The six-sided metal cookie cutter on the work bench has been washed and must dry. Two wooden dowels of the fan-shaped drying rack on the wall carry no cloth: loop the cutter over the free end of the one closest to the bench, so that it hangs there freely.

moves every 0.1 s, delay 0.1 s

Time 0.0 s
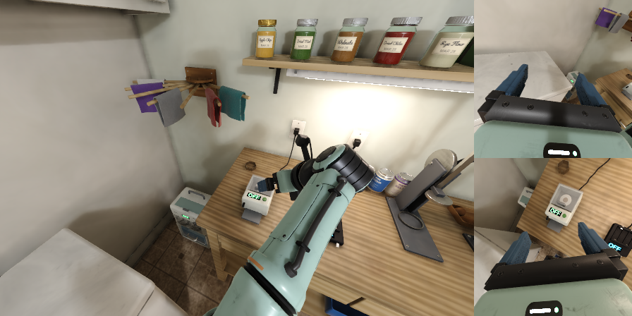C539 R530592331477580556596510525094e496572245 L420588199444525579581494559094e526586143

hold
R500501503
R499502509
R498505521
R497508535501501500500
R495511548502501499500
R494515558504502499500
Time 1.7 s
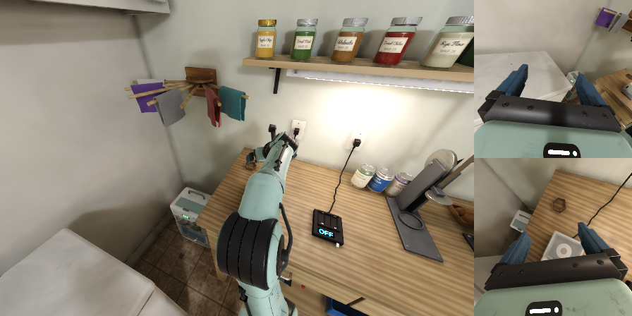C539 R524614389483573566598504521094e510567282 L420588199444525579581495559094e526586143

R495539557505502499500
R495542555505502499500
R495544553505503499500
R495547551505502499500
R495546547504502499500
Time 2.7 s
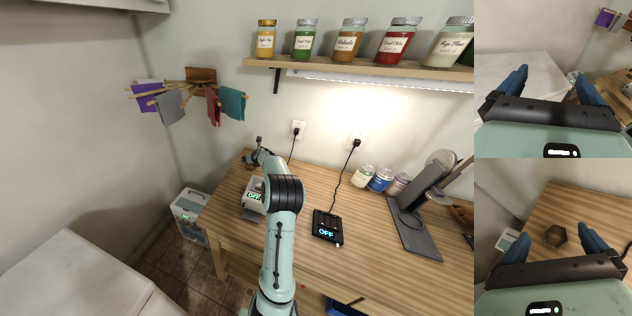C539 R521646426488567573599500516094e529580313 L420588199444525579581495559094e526586143

R500504503
hold
R500501500
hold
hold
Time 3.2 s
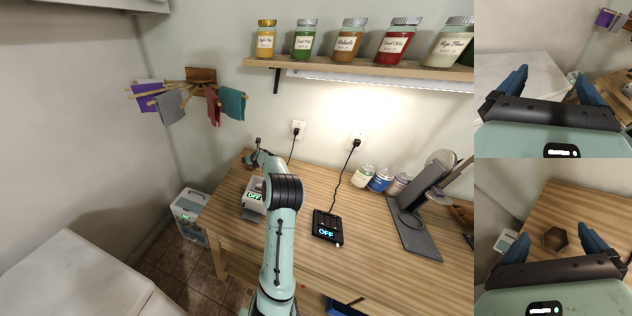C539 R521647427488567573599500516094e529581314 L420588199444525579581495559094e526586143

R500505501
R500511503500501500500
R500521505
R499527506
R500527505
R499522504
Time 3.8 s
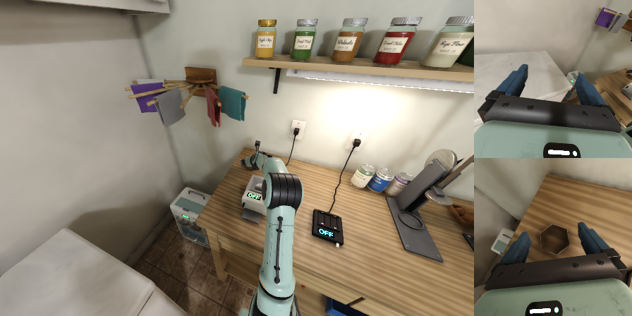C539 R520655429488567573599500516094e530584318 L420588199444525579581495559094e526586143

R500513502
hold
hold
R500500500500500500460
hold
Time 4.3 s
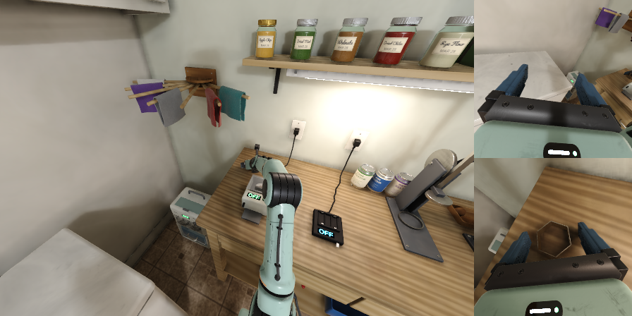C539 R520658429488567573599500516086e531585320 L420588199444525579581495559094e526586143

hold
hold
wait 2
R499494499500500500490
R498486498501500500500
R491473495504501500500
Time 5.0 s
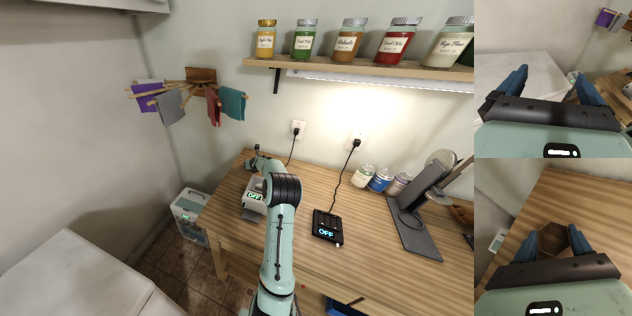C539 R520657429488567573599500516060e530584319 L420588199444525579581495559094e526586143

R485464492508501500500
R480463489511501501500
R480468489512501501500
R481475489511501501500
R481478490511501500500
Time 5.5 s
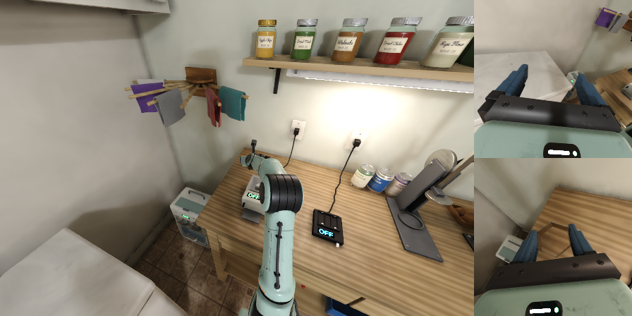C539 R513644425489556582599499514060e527578310 L420588199444525579581495559094e527586143

R476474487514501500500
R467469482519501501500
R458464477523501502500
R452462474525501502500
R452461473525502502500e477491477
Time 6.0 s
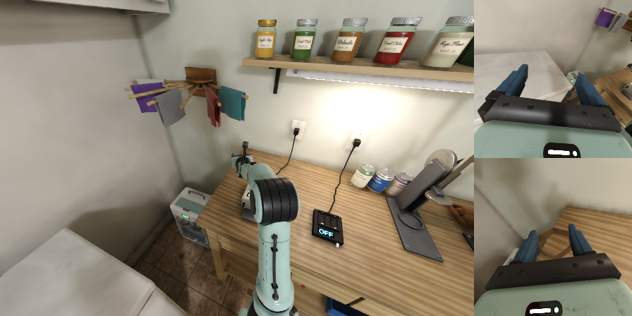C539 R500631418490533594599497512060e518572300 L420588199444525579581495559094e526586143

R453462473525502502500e488494484
R454462474525502502500
R455462474525502502500
R454461474525503502500
R454460474525503502500
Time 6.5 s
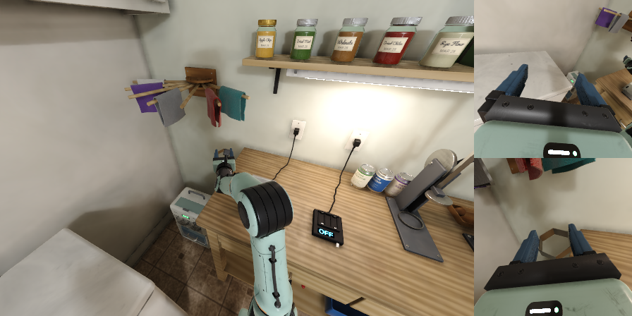C539 R481616407492499600600497508060e515571297 L420588199444525579581495559094e526586143

R454458475525502502500
R455456475526502501500
R456454476526502502500
R457452478526503502500
R459450480526503502500
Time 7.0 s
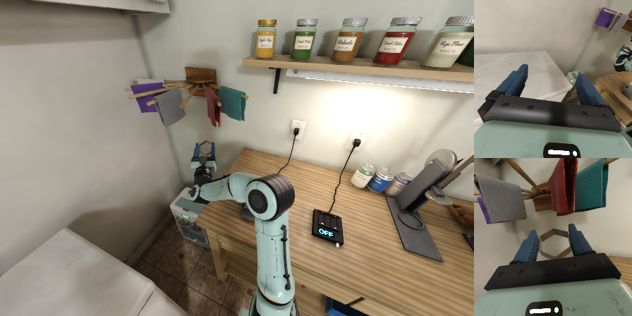C539 R462598397496464593600497504060e520579312 L420588199444525579581495559094e526586143

R461448483526502502500
R465444486526502502500
R470441490526502502500
R476440496523502501500
R483442501519501501500
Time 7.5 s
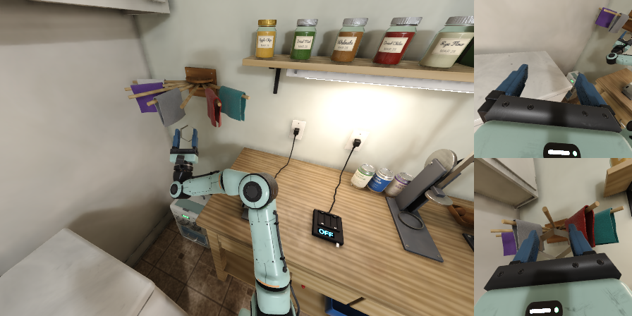C539 R449578392500437577600500500060e516588322 L420588199444525579581495559094e526586143

R490452505513500500500
R495465505508500500500
R498480504
R499490503
hold
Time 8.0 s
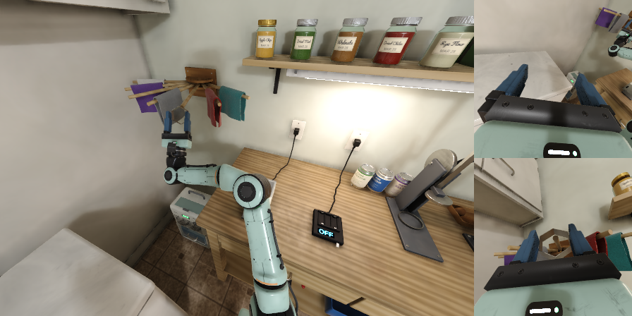C539 R446561394501426567600500499060e512590324 L420588199444525579581495559094e526586143

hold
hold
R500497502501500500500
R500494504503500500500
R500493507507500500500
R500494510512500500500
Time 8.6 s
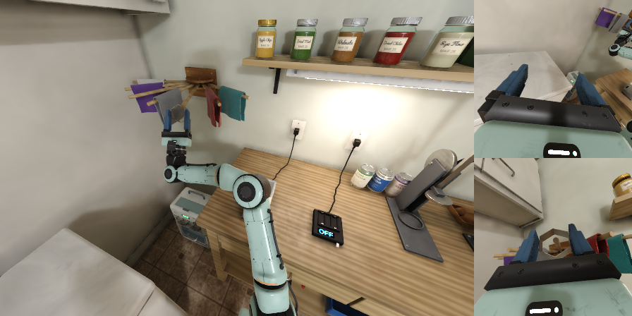C539 R446560394501424566600500499060e511591325 L420588199444525579581495559094e526586143

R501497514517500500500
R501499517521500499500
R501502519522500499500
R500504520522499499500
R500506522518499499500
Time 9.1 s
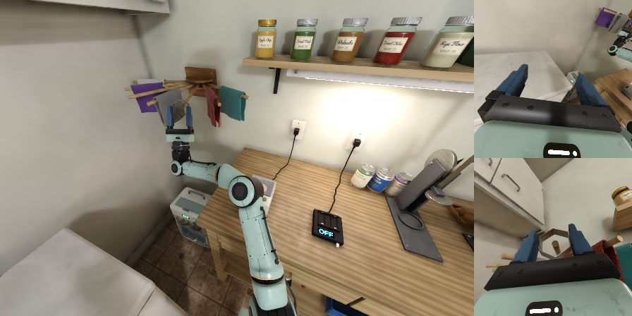C539 R446559401501411545600501499060e506604333 L420588199444525579581495559094e526586143

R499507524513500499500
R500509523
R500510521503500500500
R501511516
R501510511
